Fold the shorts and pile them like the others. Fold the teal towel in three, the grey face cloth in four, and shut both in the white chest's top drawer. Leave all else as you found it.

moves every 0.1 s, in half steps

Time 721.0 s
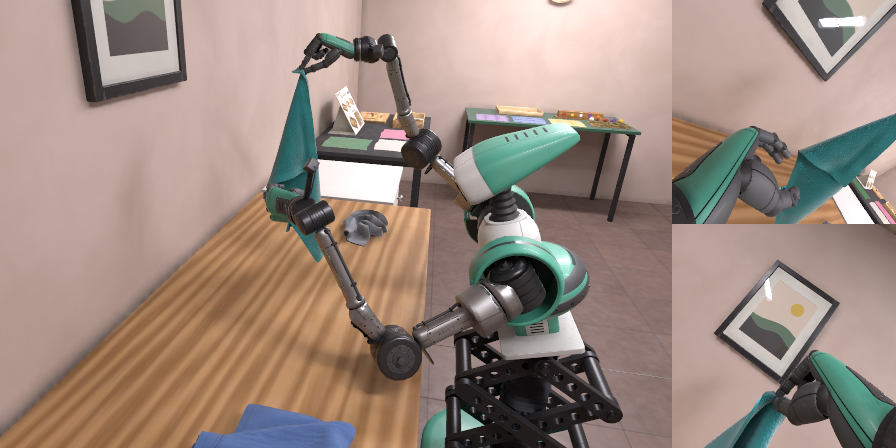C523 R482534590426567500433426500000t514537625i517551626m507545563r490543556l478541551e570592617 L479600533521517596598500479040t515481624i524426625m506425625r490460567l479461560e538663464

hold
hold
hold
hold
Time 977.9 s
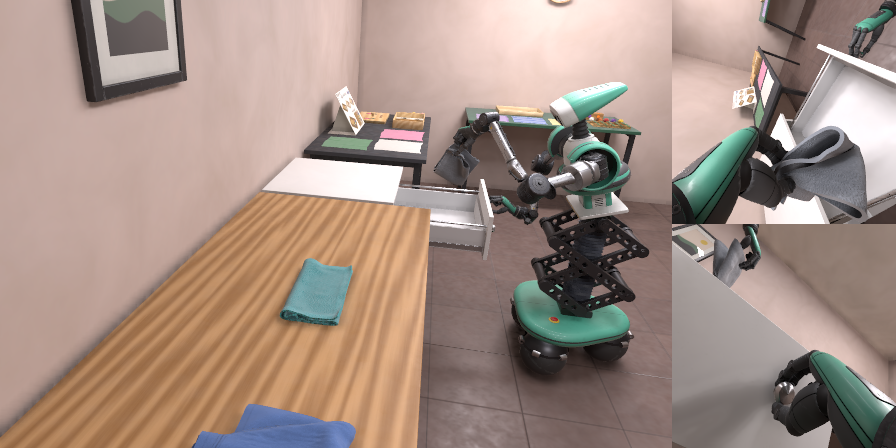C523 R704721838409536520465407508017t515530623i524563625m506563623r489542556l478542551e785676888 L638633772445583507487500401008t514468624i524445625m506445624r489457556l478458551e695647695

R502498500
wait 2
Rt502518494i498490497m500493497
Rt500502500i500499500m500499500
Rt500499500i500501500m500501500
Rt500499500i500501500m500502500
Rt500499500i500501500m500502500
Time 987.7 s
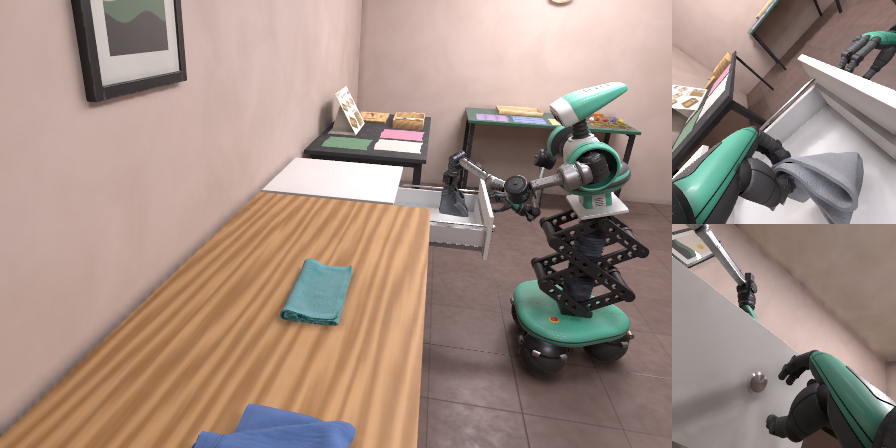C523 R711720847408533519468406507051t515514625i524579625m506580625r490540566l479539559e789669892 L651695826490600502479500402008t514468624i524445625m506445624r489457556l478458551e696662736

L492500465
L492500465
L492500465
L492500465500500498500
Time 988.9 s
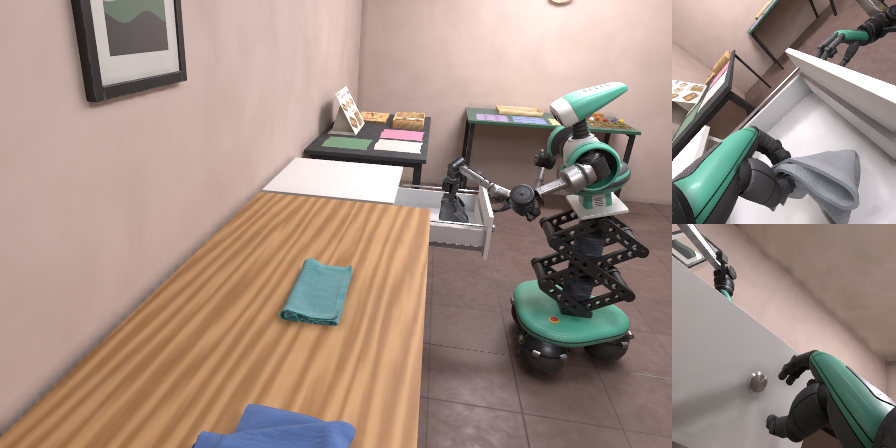C523 R711720847408533519468406507051t515514625i524579625m506580625r490540566l479539559e789669892 L646698802492600502478500402008t514468624i524445625m506445624r489457556l478458551e697666719

L493520469498500498500
L496524482498500498500
L502532498496500499500
L504536509494500499500
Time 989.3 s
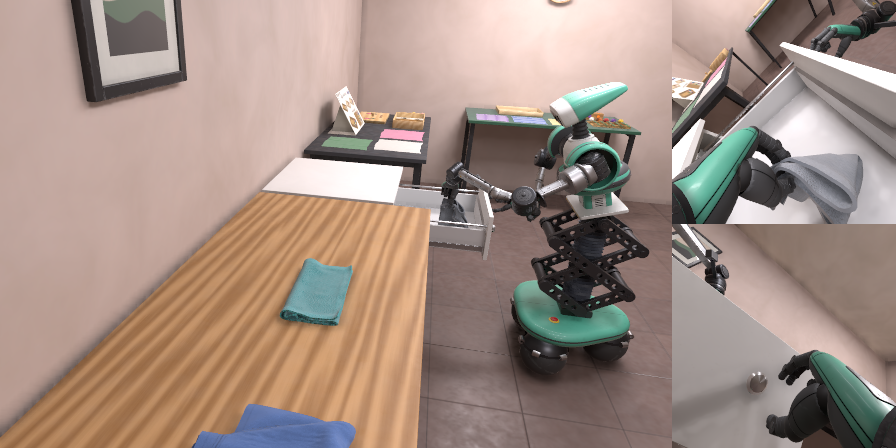C523 R711720847408533519468406507051t515514625i524579625m506580625r490540566l479539559e789669892 L645703798493600500478499402008t514468624i524445625m506445624r489457556l478458551e697667716

L505530521492500502500
L507518531492500502500
L509508541495500503500
L510506547495500503500
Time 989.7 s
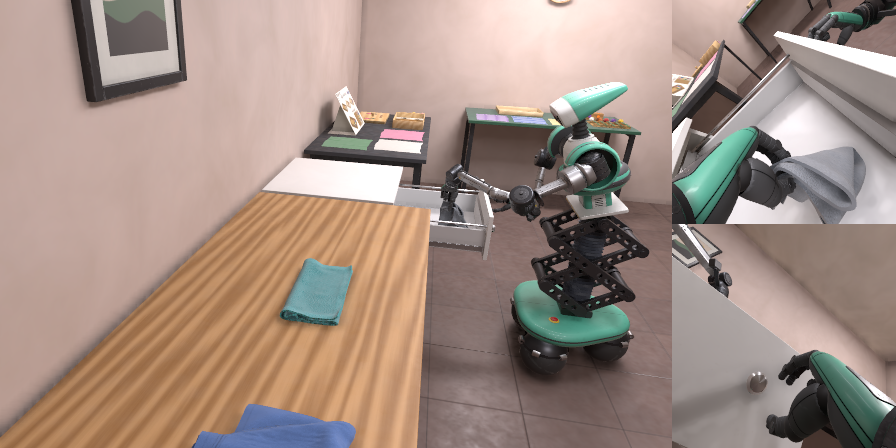C523 R711720847408533520468406507051t515514625i524579625m506580625r490540566l479539559e789669892 L647708804492600495478494403008t514468624i524445625m506445624r489457556l478458551e697667722

L510508545494500501500
L511510543494500501500
L511512539494500501500
L508516537
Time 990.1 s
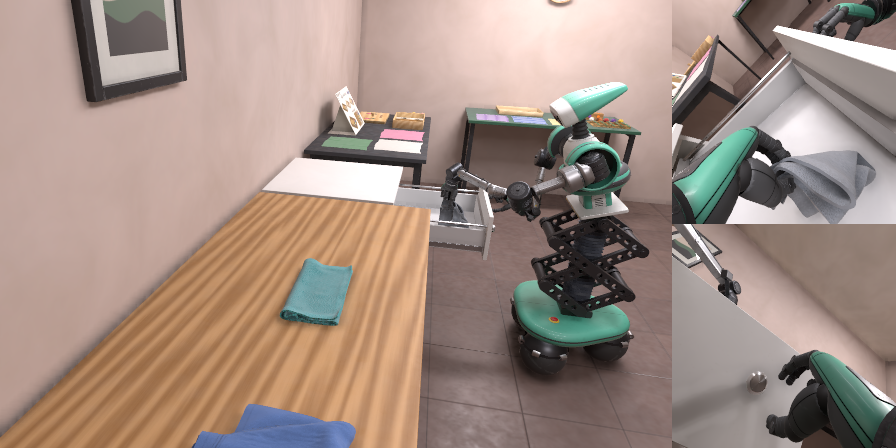C523 R711720847408533520468406507051t515514625i524579625m506580625r490540566l479539559e789669892 L649710812491599491478489403008t514468624i524445625m506445624r489457556l478458551e697666730

L508516537496500501500
L508518535495500503500
L507518533495500503500
L507520531496500501500
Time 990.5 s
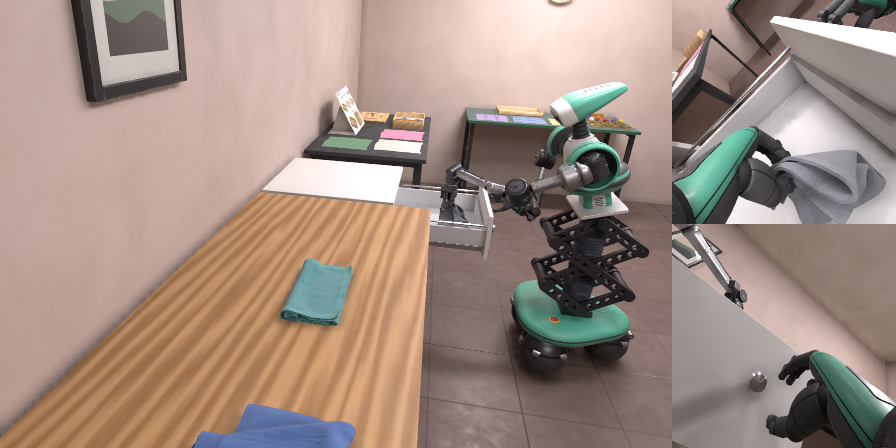C523 R711720847408533520468406507051t515514625i524579625m506580625r490540566l479539559e789669892 L650714819490599488479486403008t514468624i524445625m506445624r489457556l478458551e698665737

L506520529496500501500
L506522527e503486530
L506522525496500501500e500480527
L503522524e500480529
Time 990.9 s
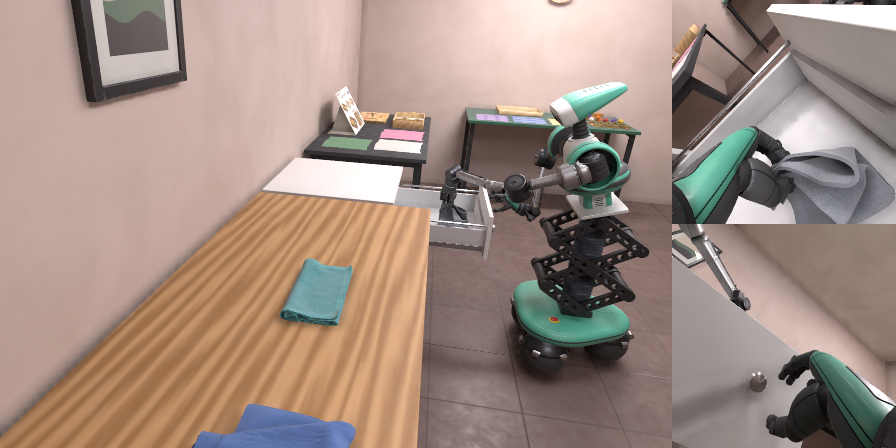C523 R711720847408533520468406507051t515514625i524579625m506580625r490540566l479539559e789669892 L651718825490598485479483404008t514468624i524445625m506445624r489457556l478458551e699662744

L505522523498500500500e504482530
L505522521498500502500e506484529
L504522520497500503500e509486531
L504522518e511490532
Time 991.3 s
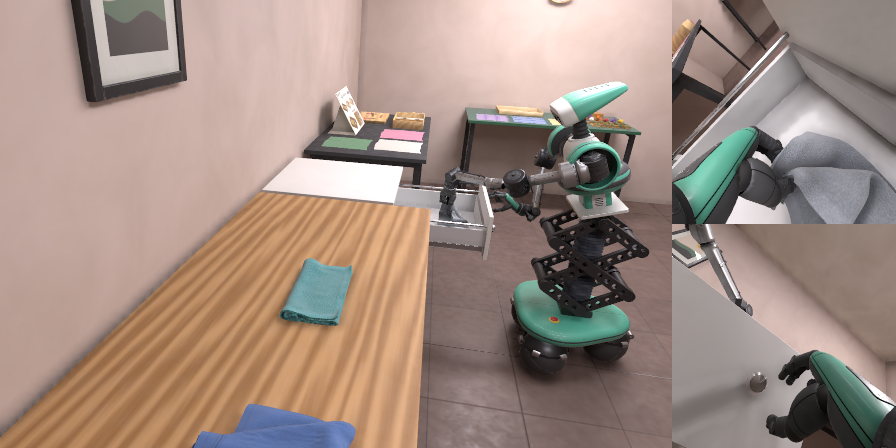C523 R711720847408533520468406507051t515514625i524579625m506580625r490540566l479539559e789669892 L652723829489598483479481404008t514468624i524445625m506445624r489457556l478458551e700659750

L502514510
hold
hold
hold
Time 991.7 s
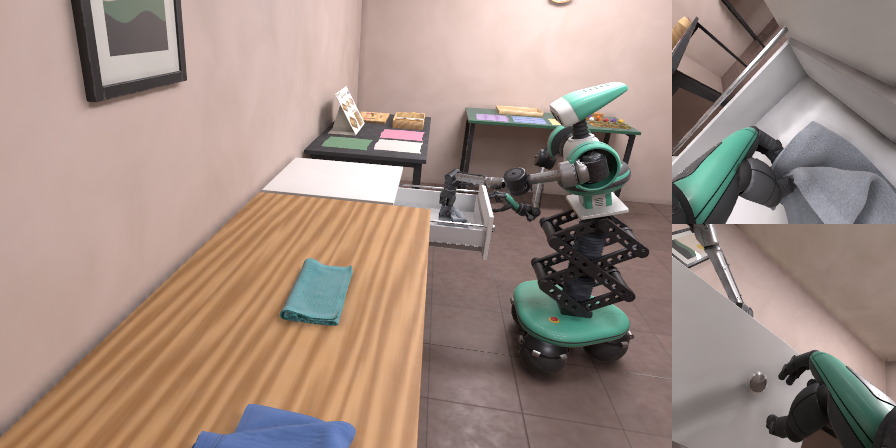C523 R711720847408533520468406507051t515514625i524579625m506580625r490540566l479539559e789669892 L652725830489598483479481404008t514468624i524445625m506445624r489457556l478458551e701658753

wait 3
Lt502479493i498508497m499507497l500500501
Lt502489496i499500499m500499499r500501502l500500502
Lt501503499i500489500m500489501r501502506l501503504
Lt501510500i500485500m500485501r501502509l501503507
Lt500512501i500487500m500487501l501501504
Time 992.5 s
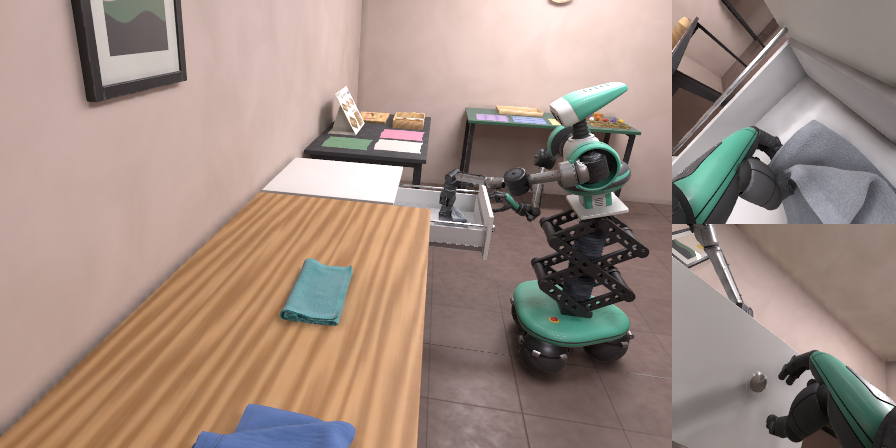C523 R711720847408533519468406507051t515514625i524579625m506580625r490540566l479539559e789669892 L652725830489598483479481404021t515471624i524435625m506435625r490459562l478461555e701658753

Lm500493500r500501504l500500502
Lt500503500i500498500m500498500l500500502
Lt500499500
Lt500499500i500501500m500501500
Ll501500501
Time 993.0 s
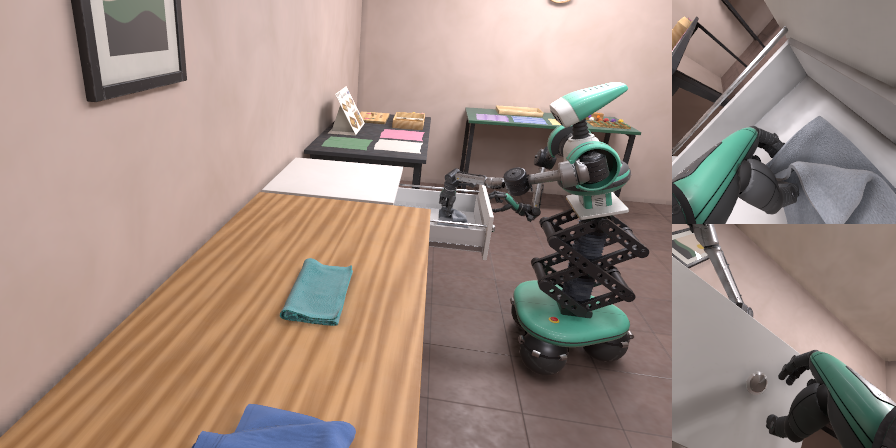C523 R711720847408533519468406507051t515514625i524579625m506580625r490540566l479539559e789669892 L652725830489598483479481404034t515478625i524429625m506429625r490460566l479461559e701658753

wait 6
L498494502502500500500
L497490505504500499500
L497486505506500499500e492492493
L497484505506500499500e492490492
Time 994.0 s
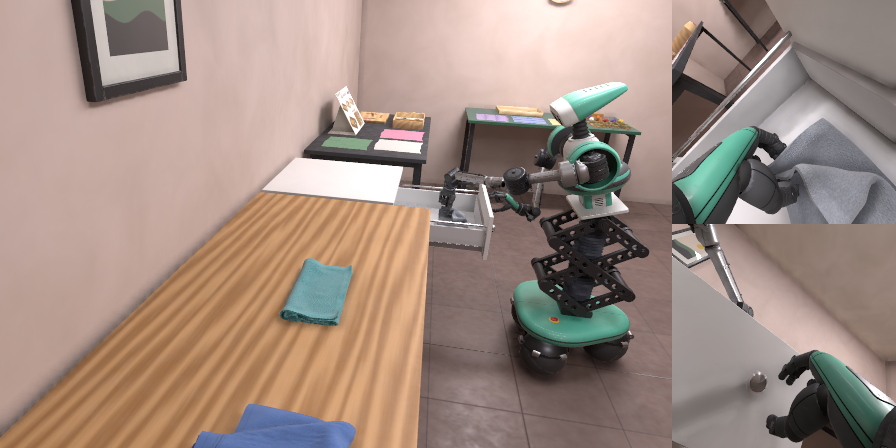C523 R711720847408533519468406507051t515514625i524579625m506580625r490540566l479539559e789669892 L652723831490598486479484404034t515478625i524429625m506429625r490460566l479461559e701658753

L495484503508500498500e492490492
L495484505508500498500e494492493
L495486503506500499500e494494493
L497486505506500499500e495494495
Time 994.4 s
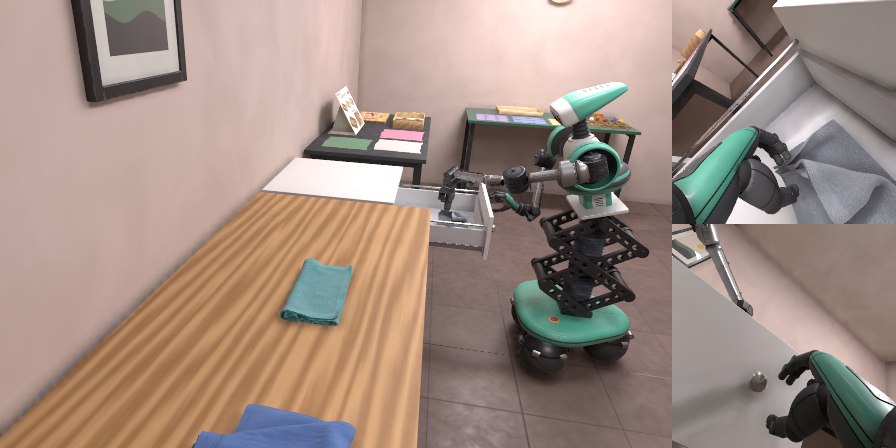C523 R711720847408533519467406507051t515514625i524579625m506580625r490540566l479539559e789669892 L651720832491599490479488403034t515478625i524429625m506429625r490460566l479461559e699656751

hold
hold
L500500500
hold
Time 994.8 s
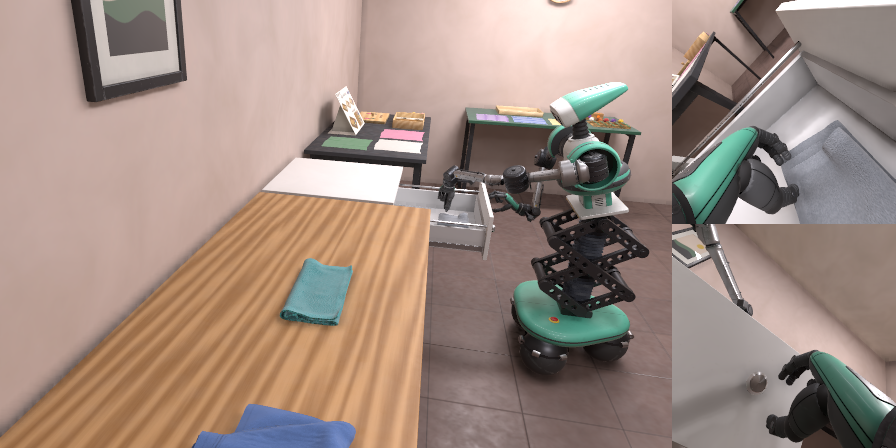C523 R711720847408533520468406507051t515514625i524579625m506580625r490540566l479539559e789669892 L650719833491599491479490403034t515478625i524429625m506429625r490460566l479461559e699655751

hold
hold
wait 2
L500470498502496500500t500504500i500496500m500496500
L500440498504492499500t500505500i500495500m500495500e478480464
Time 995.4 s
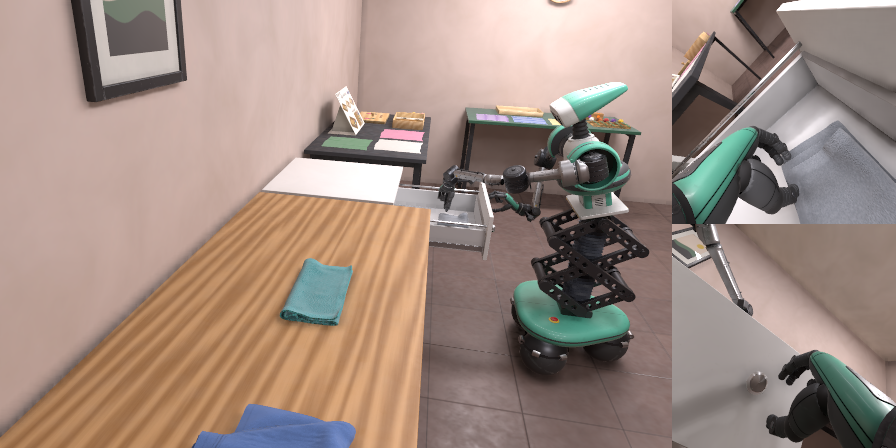C523 R711720847408533519468406507051t515514625i524579625m506580625r490540566l479539559e789669892 L651718833491599492479490403036t515479625i524428625m506428625r490460566l479461559e698655750

L499420494504492499500e474470457
L500420492503492497500
L498420490505490497500
L497418486505488497500
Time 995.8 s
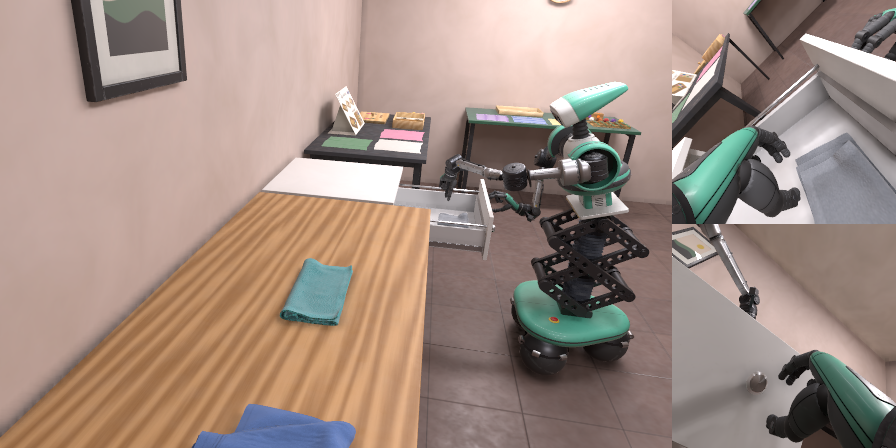C523 R711720847408533519468406507051t515514625i524579625m506580625r490540566l479539559e789669892 L650702832493600494485493401044t515483625i524424625m506424625r490460566l479461559e693650742

L496414480507482496500
L498414472509476496500
L495412460513472495500e483474424
L495414450513470495500
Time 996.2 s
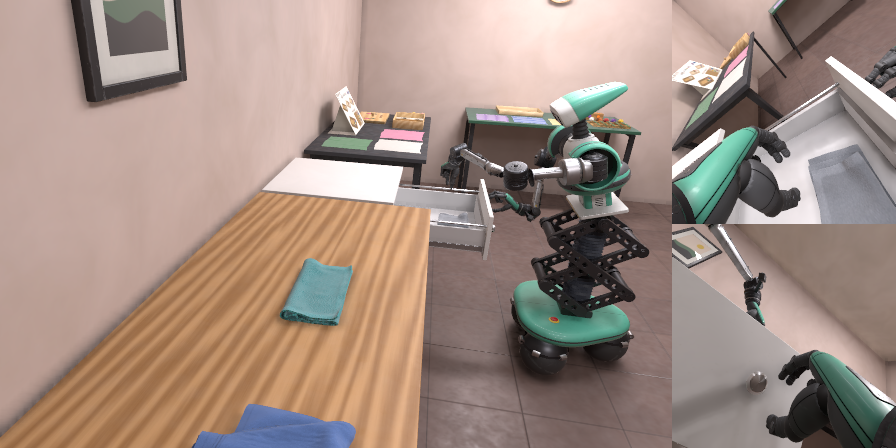C523 R711720847408533519468406507051t515514625i524579625m506580625r490540566l479539559e789669892 L650685826496600500500500400044t515483625i524424625m506424625r490460566l479461559e690645730

L495416442511470495500
L499424439512470497500
L496434435512470499500
L498444433510468500500
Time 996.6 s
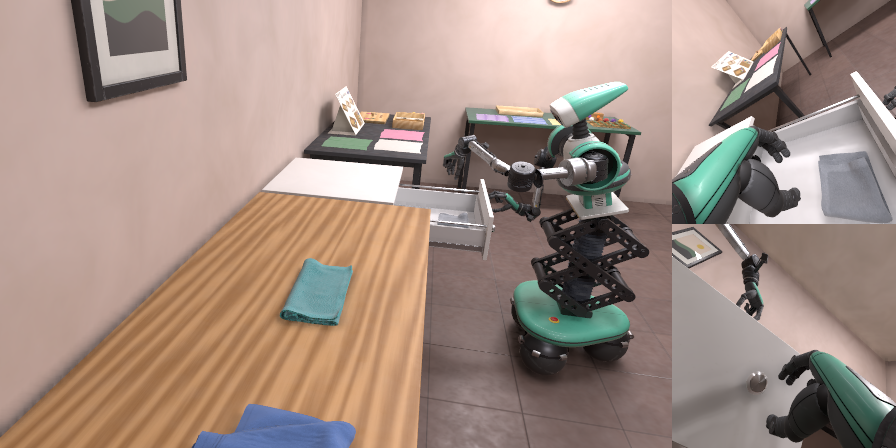C523 R711720847408533519468406507051t515514625i524579625m506580625r490540566l479539559e789669892 L649669814496600508522509403044t515483625i524424625m506424625r490460566l479461559e689641713

L497450431511468502500e513482419
L498454427509468504500
L497458423509468504500
L497460421509470504500
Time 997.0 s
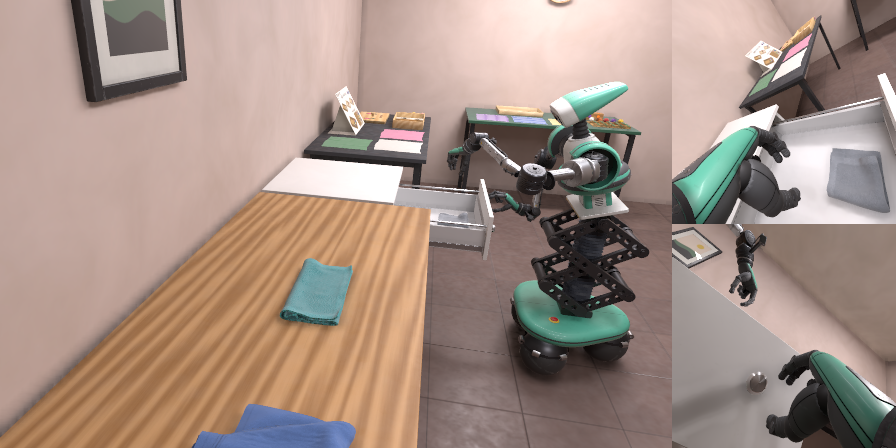C523 R711720847408533519468406507051t515514625i524579625m506580625r490540566l479539559e789669892 L649660800492599514543516411044t515483625i524424625m506424625r490460566l479461559e693638696

L497466423509470504500
L498472425509470504500
L498478427507470505500
L499482429507472505500
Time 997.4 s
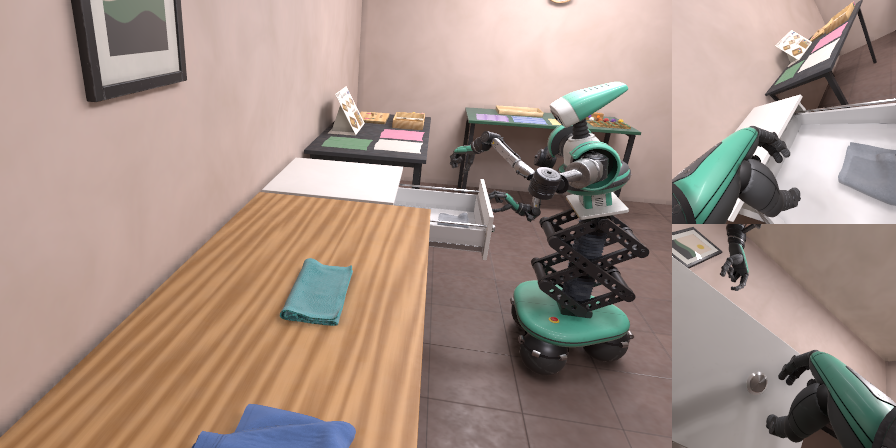C523 R711720847408533519468406507051t515514625i524579625m506580625r490540566l479539559e789669892 L648654785485597518560524423044t515483625i524424625m506424625r490460566l479461559e700637682

L500488434505472503500e535490447
L499490441505472503500e532488458
L498492445503472503500
L499494447502474502500
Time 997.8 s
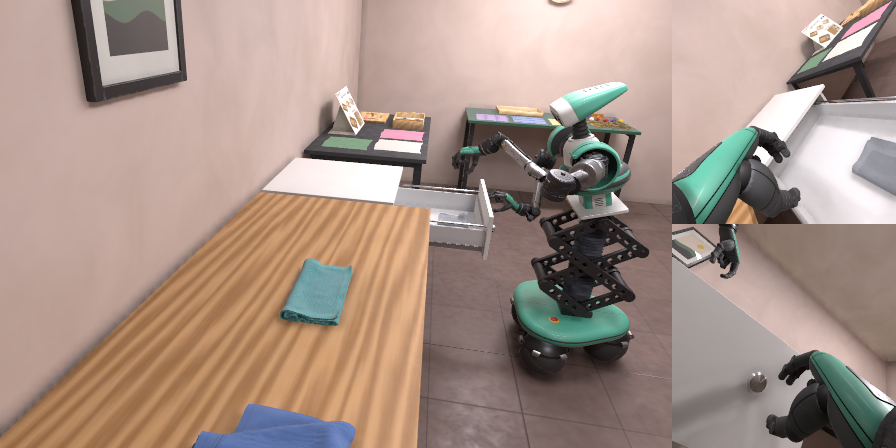C523 R711720847408533519468406507051t515514625i524579625m506580625r490540566l479539559e789669892 L647652772479596518573528437044t515483625i524424625m506424625r490460566l479461559e707636672

L499498451500476502500
L499496457500478502500
L498498474500486502500
L500498490
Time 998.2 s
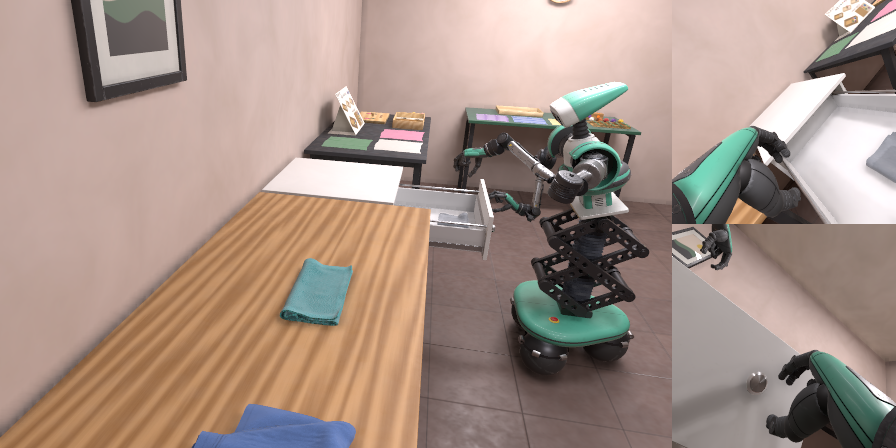C523 R711720847408533519468406507051t515514625i524579625m506580625r490540566l479539559e789669892 L647651764475596516581530449044t515483625i524424625m506424625r490460566l479461559e711635668

hold
hold
B496501500
B484503500
B470505500
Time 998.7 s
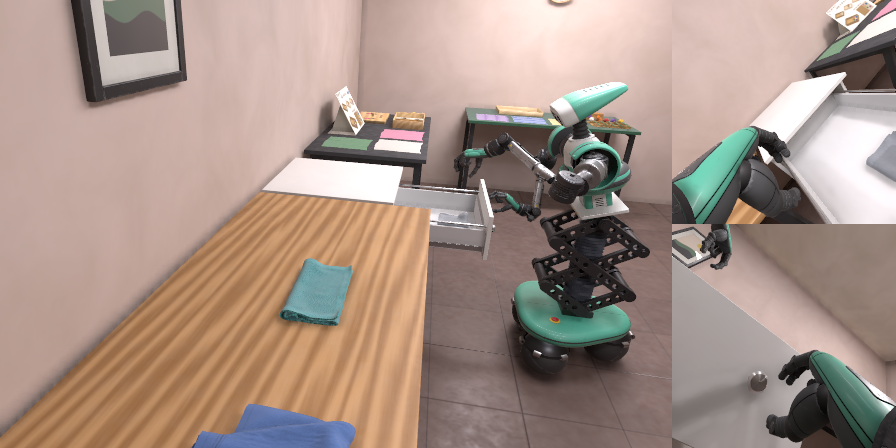C523 R712721847408534519467406507051t515514625i524579625m506580625r490540566l479539559e791669891 L648652763475596515581529449044t515483625i524424625m506424625r490460566l479461559e713635667

B464505499
B471504499
L500500500 B486503500
B498504500
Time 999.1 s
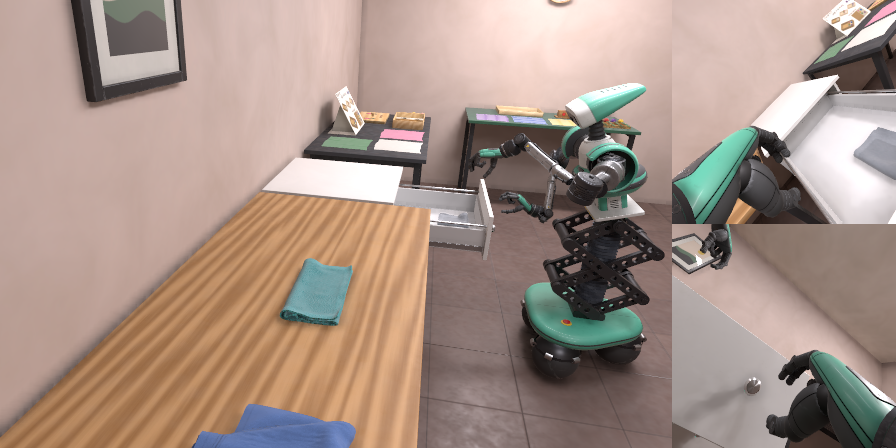C523 R725719842408533520468405507051t515514625i524579625m506580625r490540566l479539559e802669887 L662650758474595516580530449044t515483625i524424625m506424625r490460566l479461559e724635663

B503509500
B502516500
B500523500
B499529500
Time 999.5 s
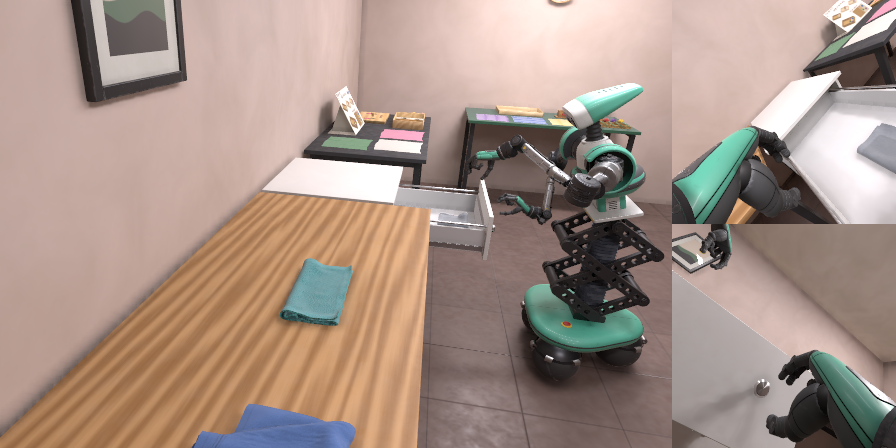C523 R722720839408533519468406508051t515514625i524579625m506580625r490540566l479539559e800669882 L658651755475596515581529449044t515483625i524424625m506424625r490460566l479461559e722635658

B499535500
B500540501
B500545500
B500550500
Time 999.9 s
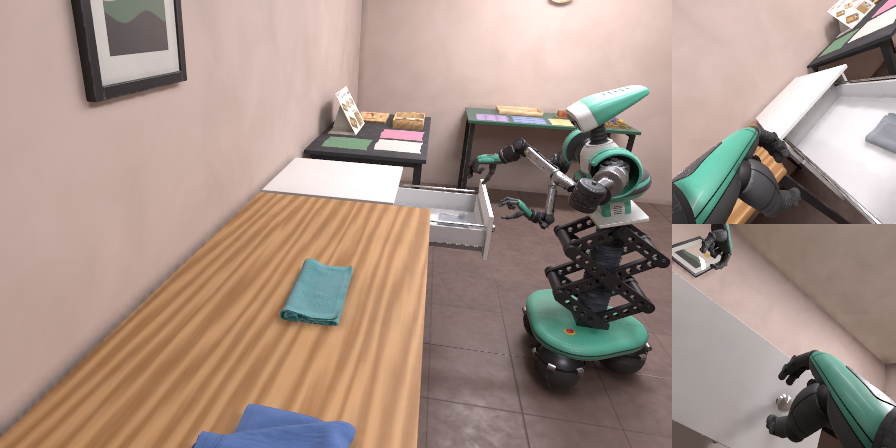C523 R718720822408533519468406507051t515514625i524579625m506580625r490540566l479539559e797669866 L655651738475596515581529449044t515483625i524424625m506424625r490460566l479461559e719635642

B500556500
B500560501
B500563500
B500566500
